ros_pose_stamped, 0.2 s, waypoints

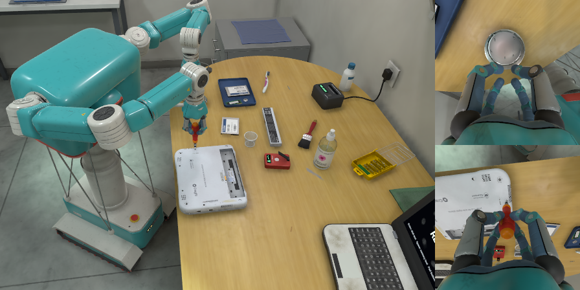R 478 18 880, -1 2 -100, 27 96 1, 17, tips 0 -15 122, 14 0 122, 0 15 122, -16 0 122. L 313 290 840, 0 0 -100, 57 -82 0, 22, tips 0 18 123, 18 0 123, 0 -18 123, -18 0 123. Base. Camera 921 -764 1674, -30 65 -69, 90 44 3
right_pose: {position: {x: 0.4782, y: 0.0184, z: 0.8796}, orientation: {x: -0.138, y: -0.990, z: -0.007, w: 0.007}}
right_gripper: {position: 0.0166}
right_thumb: {thumb_x: 0.0000, thumb_y: -0.0155, thumb_z: 0.1215}
right_index: {index_x: 0.0140, index_y: 0.0000, index_z: 0.1220}
right_middle: {middle_x: 0.0000, middle_y: 0.0145, middle_z: 0.1221}
right_ring: {ring_x: -0.0162, ring_y: 0.0000, ring_z: 0.1221}
left_pose: {position: {x: 0.3132, y: 0.2899, z: 0.8395}, orientation: {x: -0.955, y: -0.297, z: 0.000, w: 0.002}}
left_gripper: {position: 0.0218}
left_thumb: {thumb_x: 0.0000, thumb_y: 0.0177, thumb_z: 0.1234}
left_index: {index_x: 0.0178, index_y: 0.0000, index_z: 0.1229}
left_middle: {middle_x: 0.0000, middle_y: -0.0175, middle_z: 0.1234}
left_ring: {ring_x: -0.0180, ring_y: 0.0000, ring_z: 0.1231}
base: {forward: 0.0000, left: 0.0000, turn_left: 0.000}

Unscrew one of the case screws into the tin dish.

right_pose: {position: {x: 0.4785, y: 0.0191, z: 0.8801}, orientation: {x: -0.386, y: -0.923, z: -0.008, w: 0.005}}
right_gripper: {position: 0.0019}
right_thumb: {thumb_x: 0.0010, thumb_y: 0.0142, thumb_z: 0.0978}
right_index: {index_x: -0.0250, index_y: 0.0060, index_z: 0.0850}
right_middle: {middle_x: 0.0040, middle_y: -0.0255, middle_z: 0.0851}
right_ring: {ring_x: 0.0228, ring_y: 0.0080, ring_z: 0.0881}
left_pose: {position: {x: 0.3133, y: 0.2900, z: 0.8401}, orientation: {x: -0.955, y: -0.298, z: -0.001, w: 0.001}}
left_thumb: {thumb_x: 0.0000, thumb_y: 0.0172, thumb_z: 0.1235}
left_index: {index_x: 0.0177, index_y: 0.0000, index_z: 0.1229}
left_middle: {middle_x: 0.0000, middle_y: -0.0178, middle_z: 0.1235}
